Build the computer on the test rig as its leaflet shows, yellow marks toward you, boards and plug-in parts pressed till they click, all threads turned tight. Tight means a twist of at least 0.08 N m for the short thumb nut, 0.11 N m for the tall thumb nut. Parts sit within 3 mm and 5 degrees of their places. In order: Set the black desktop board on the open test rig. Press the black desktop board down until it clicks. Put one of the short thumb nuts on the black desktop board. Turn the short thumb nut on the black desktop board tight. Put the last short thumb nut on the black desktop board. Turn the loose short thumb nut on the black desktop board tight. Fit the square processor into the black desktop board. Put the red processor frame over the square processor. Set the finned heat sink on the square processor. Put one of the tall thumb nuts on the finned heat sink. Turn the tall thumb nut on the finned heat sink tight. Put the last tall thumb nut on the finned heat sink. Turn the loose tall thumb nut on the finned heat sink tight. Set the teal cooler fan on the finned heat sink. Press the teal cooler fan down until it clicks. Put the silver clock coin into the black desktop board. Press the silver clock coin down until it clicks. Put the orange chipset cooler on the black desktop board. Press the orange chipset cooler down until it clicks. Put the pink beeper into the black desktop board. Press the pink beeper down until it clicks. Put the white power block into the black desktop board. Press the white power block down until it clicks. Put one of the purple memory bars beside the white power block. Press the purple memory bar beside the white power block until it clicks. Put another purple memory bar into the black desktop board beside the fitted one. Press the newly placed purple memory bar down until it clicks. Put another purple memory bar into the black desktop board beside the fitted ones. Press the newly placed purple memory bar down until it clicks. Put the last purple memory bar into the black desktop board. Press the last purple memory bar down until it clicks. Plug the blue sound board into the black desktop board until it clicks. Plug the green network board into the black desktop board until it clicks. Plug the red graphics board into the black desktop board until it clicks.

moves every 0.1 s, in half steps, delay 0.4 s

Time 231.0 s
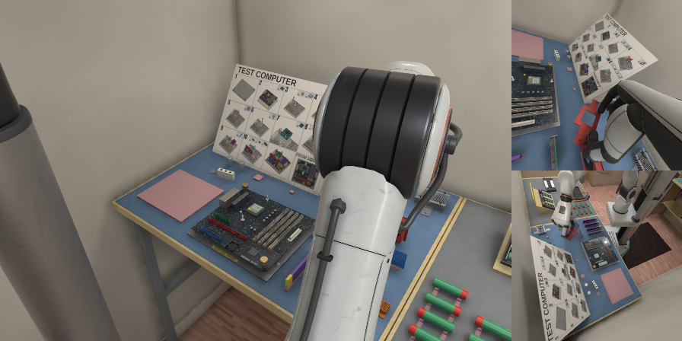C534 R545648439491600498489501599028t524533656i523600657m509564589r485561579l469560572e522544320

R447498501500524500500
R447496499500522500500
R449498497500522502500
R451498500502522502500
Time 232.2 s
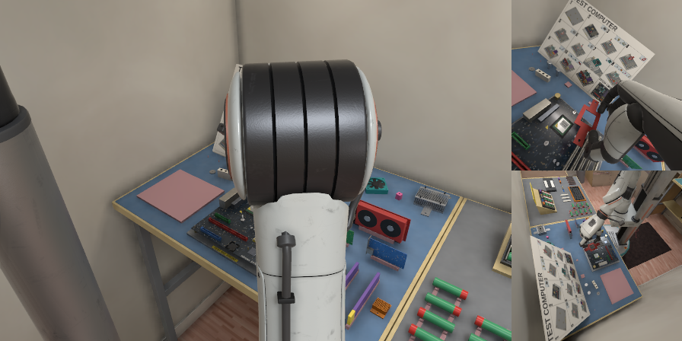C534 R505649438493600504550500586028t523533656i523600657m509564589r485561579l469560572e505540312

R500522498
hold
hold
R500498498
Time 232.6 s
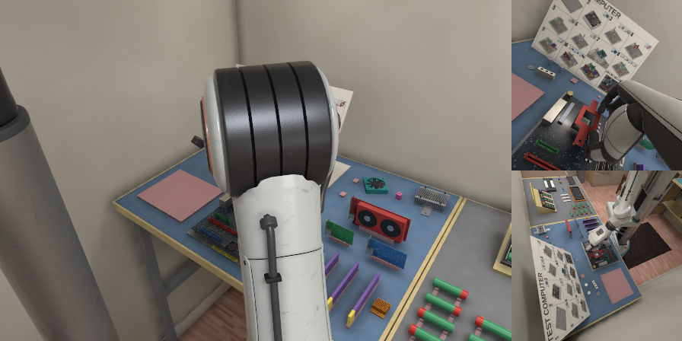C534 R497660439494600505562500579028t522533656i523600657m509564589r485561579l469560572e501543319

hold
hold
hold
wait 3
R500506500
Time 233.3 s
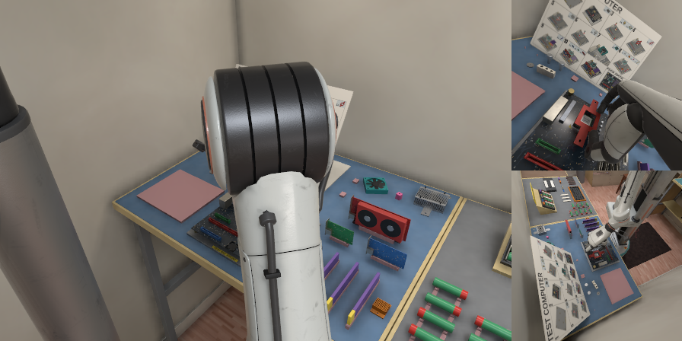C534 R497661439493600504562501579028t522533656i523600657m509564589r485561579l469560572e501543320

R500514500498502498500
R500512500
R498504498500500500500
R500498498t501518493i503482493
Rt501515495i503485495l501499500
Rt500512496i502488496m500499501r500499501l501499501
R500506498t500509497i501491498m500499503r500499502l501498502
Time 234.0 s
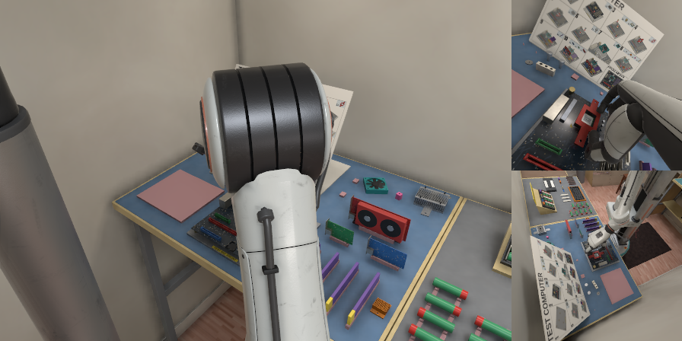C534 R497663439494600504562501578027t522534656i523600657m509564589r485561579l469560572e500544322

R500512498t500505497i501494498m500499504r500499504l501498503
R500514498t500502499i500497499m500499505r500499504l501498504
R500512498m500499505r500499505l501499504
Rm500499505r500499504l501499503
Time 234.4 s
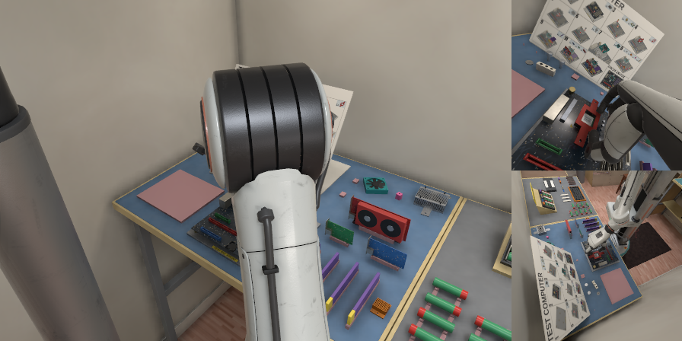C534 R497664439494600504562501578027t522534656i524600657m509564590r485560580l469559573e500544322

Rr500499503l501500502
R500498498m500500502l501500502
hold
hold
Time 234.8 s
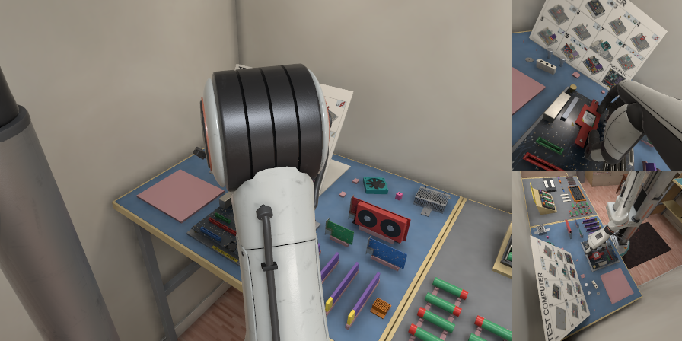C534 R497667439494600504562501578026t522533655i523600657m509562596r486559586l469557578e500544323

hold
hold
R502500498
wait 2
Rm500500501r500500501
Rt500501500i500499500r500500501
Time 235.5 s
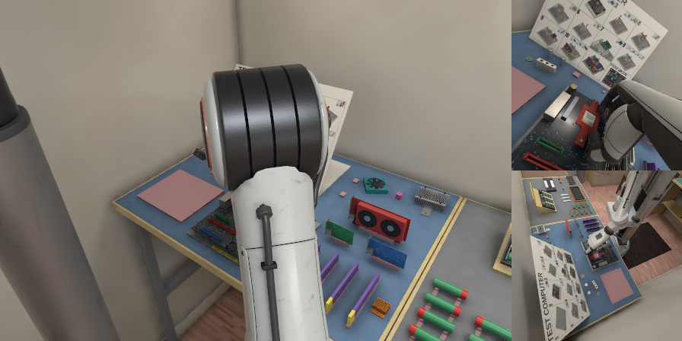C534 R497667439494600504562501578026t522533655i523600657m509562599r486558588l470556580e500544323

Rt500499501i500501500m500500499r500500499
Rt498499501i500502500m500500499r500500499
Rt499498504i500503500
Rt498499503
Rt498500503
Rt498500502
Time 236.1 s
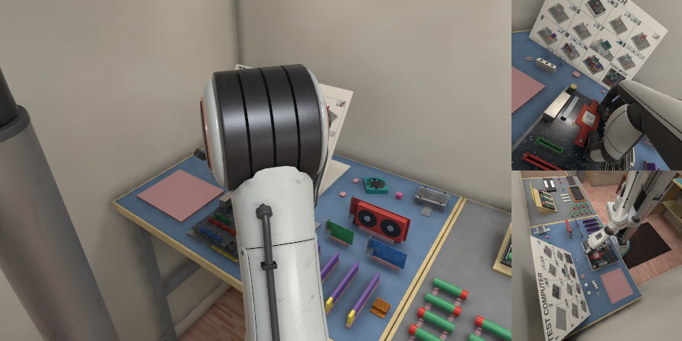C534 R497667439494600504562501578028t522532656i523600657m509562599r486558588l470556580e500544323

R500496498t498500502
R500486498t497499501
R500474498
R500460498t502499499i499501503m500500502r500500501l500500501
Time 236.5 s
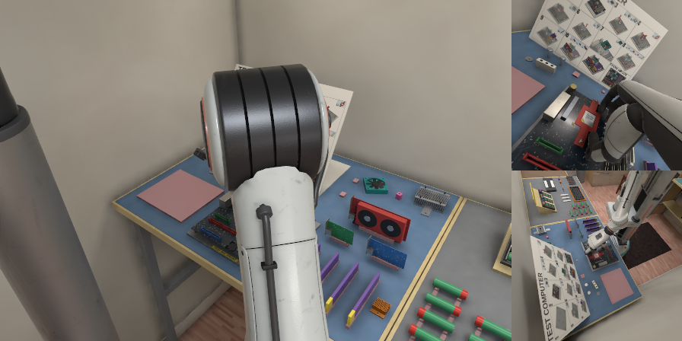C534 R497667439494600504562501578030t520531660i523603657m509562599r486558588l470556580e500544323

R500456498t504500498m500500504r500500503l500500502
R500462498t504500498m500500505
R500474498m500500504r500500503l500500502
R500486500
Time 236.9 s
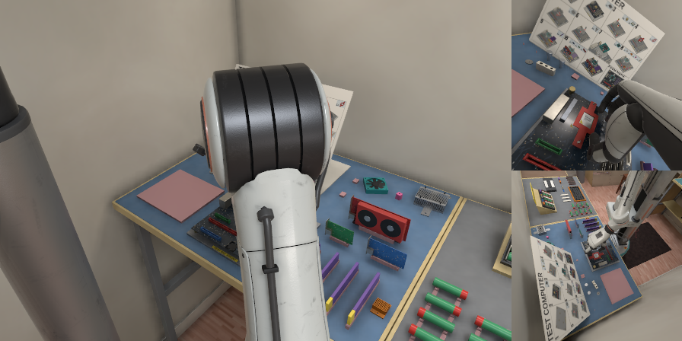C534 R497662439494600504562501578031t518530660i523603658m509562599r486558588l470556581e501543321

Rr500499502l501499502
R500498498m500500501r500499502
hold
hold
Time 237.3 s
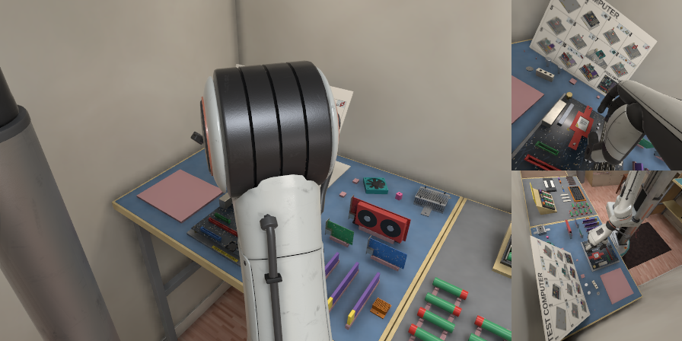C534 R497656439494600504562501578031t522530658i522604660m509562605r486558592l469556583e501542318

Rt501496504i500505506m500500505
Rt502484514i502519516m499503529
Rt501468518i507534517m498532559
Rt497462511i509535509m499576562
Rt499473502i508518501m501573537
Rt499488498i505507499m502549510
